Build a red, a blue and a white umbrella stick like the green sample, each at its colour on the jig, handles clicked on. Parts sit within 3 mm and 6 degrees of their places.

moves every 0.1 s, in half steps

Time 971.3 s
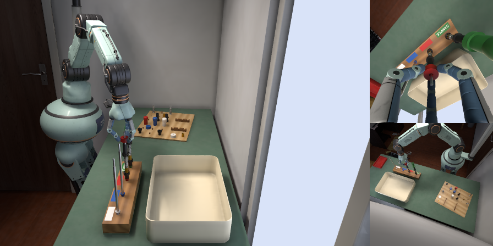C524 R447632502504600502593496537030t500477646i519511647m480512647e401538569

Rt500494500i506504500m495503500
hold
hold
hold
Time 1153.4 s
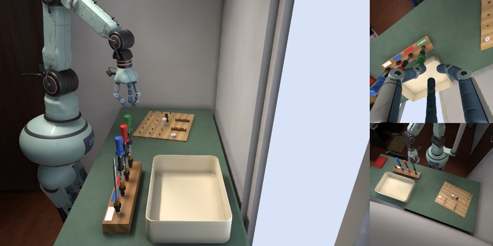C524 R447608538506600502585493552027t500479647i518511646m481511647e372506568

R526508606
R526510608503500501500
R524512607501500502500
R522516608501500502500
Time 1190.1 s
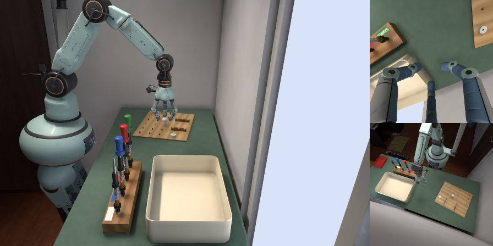C524 R481637567499600499585501552045t500470646i526515647m474515647e412520567

R516558593
R515558591
R514558589
R513560590
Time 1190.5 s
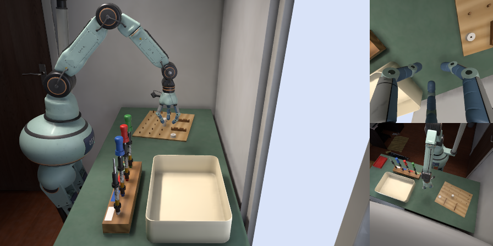C524 R484650587499600499585501552045t500470646i526515647m474515647e421527576

R513560590
R513562590
R512560588
R510562589
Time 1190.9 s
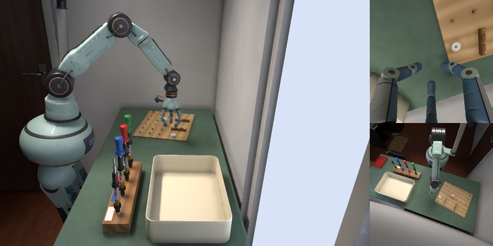C524 R487663606499600499585501552045t500470646i526515647m474515647e429536587

R509564587
R509560581
R509552570
R506540553
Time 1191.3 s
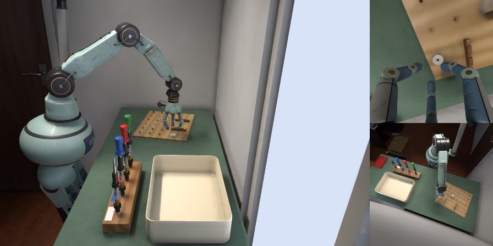C524 R488676623499600499585501552045t500470646i526515647m474515647e435548598

R504526537
R501512519
hold
R500500500
hold
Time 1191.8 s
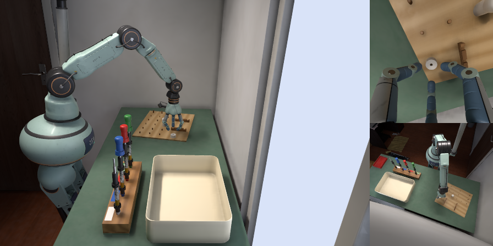C524 R489678627500600500585501552045t500470646i526515647m474515647e436552601

R500502500
R499514498501500497500
R499526498
R499534498
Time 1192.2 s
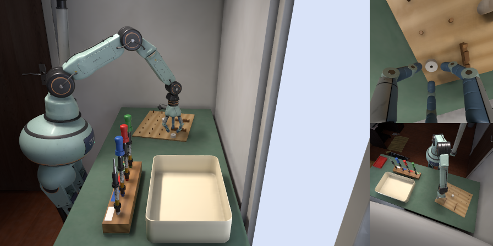C524 R489681627501600500585499552045t500470646i526515647m474515647e437553601

R502540499
R500538500
R500530500
R500516500
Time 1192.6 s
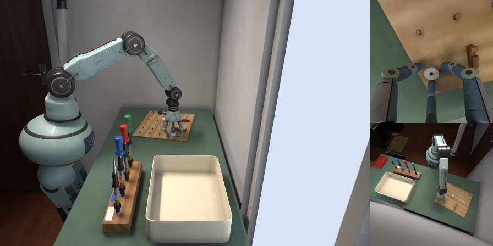C524 R489689627501600500585499552045t500470646i526515647m474515647e440558602

hold
R500500500
hold
Rt500505500i495497500m504497500
hold
Rm504497500
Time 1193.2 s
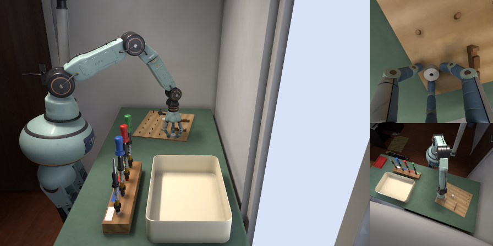C524 R489690627501600500585499552038t500473646i523513647m476514647e440559602

Rt500505500i495497500m504498500
Rt500505500i495497500m504498500
Ri495497500m504498500
Rt500505500i495497500m504498500
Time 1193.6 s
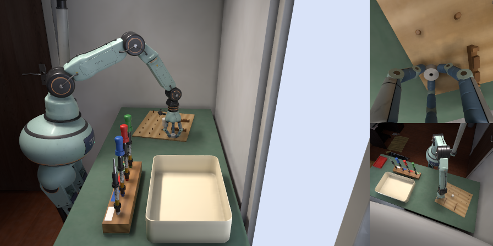C524 R489690627501600500585499552030t500478647i519511647m479512647e440559602

Rt500503499i496498498m504498498
Rt500506497i492495495m508495496
Rt500508496i488493493m512493494
Rm511494495
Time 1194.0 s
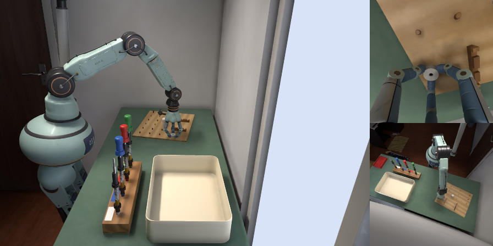C524 R489690627501600500585499552027t500479646i518510646m481511646e440559602

Ri489494495
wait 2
R500484500
R500464500
R500440500
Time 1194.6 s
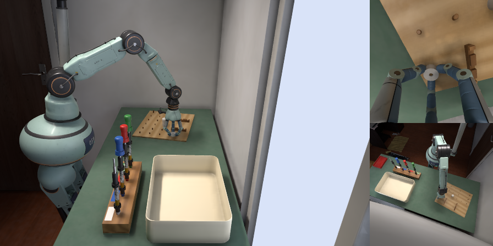C524 R489686627501600500585499552027t500479646i518510646m481511646e439556602

R499424496
R498412484
R497408467
R495416444499500503500
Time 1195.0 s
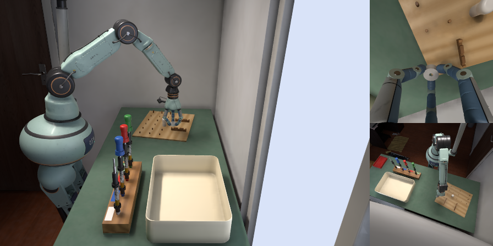C524 R488670624501600500585499552027t500479646i518510646m481511646e432543597

R493428425
R493442412
R492452406
R492456404
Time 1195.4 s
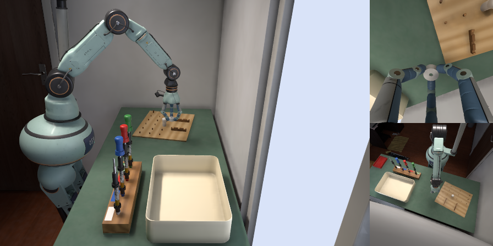C524 R487654604501600501585499552027t500479646i518510646m481511646e425532585

R492458404m510493495
R491456402
R492458404
R492456404
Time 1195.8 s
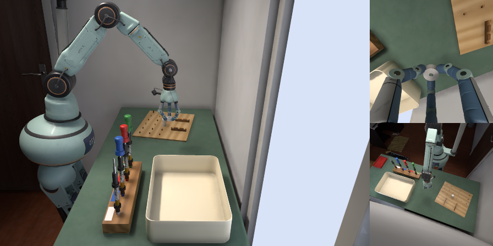C524 R485645586500600501585499552027t500479646i518510646m481511646e419525575

R492458406
R492456404
R491456402
R492458404
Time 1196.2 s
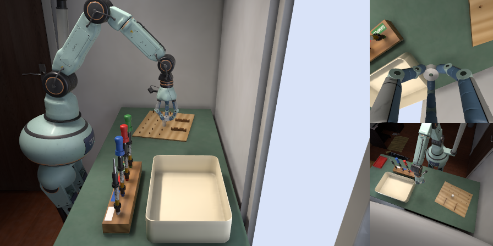C524 R483634562500600501585499552027t500479646i518510646m481511646e413520566

R492458404
R489460403
R489462403
R488464401
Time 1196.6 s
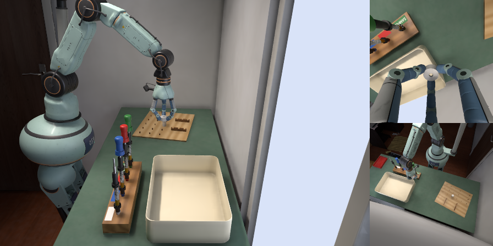C524 R481625540501600501585499553027t500479646i518510646m481511646e408518559

R486468402
R481474400
R479478401499500503500
R478478397
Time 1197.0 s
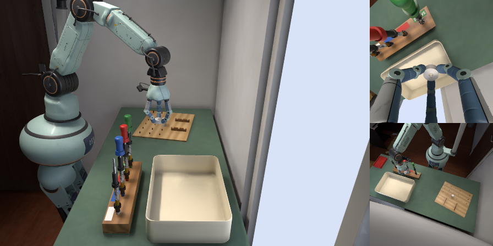C524 R477619518500600501585499553027t500479646i518510646m481511646e407519551

R478482397
R475486400
R470490400
R467494401
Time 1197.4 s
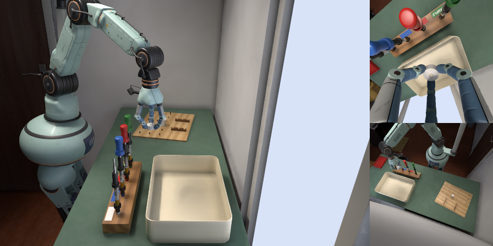C524 R472616496500600501585500553027t500479646i518510646m481511646e406521542

R464498400
R463500403
R458504402
R455506404i490495496m510494496
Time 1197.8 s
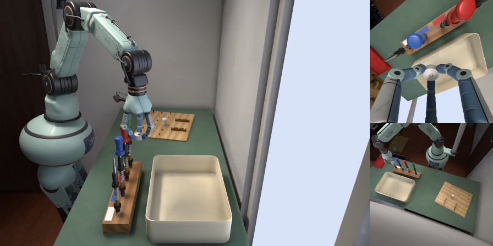C524 R464616474500600501585500553027t500479646i518510646m481511646e405525531

R454510408
R455512415
R460510428
R469506444t500506497i494496497m506496497
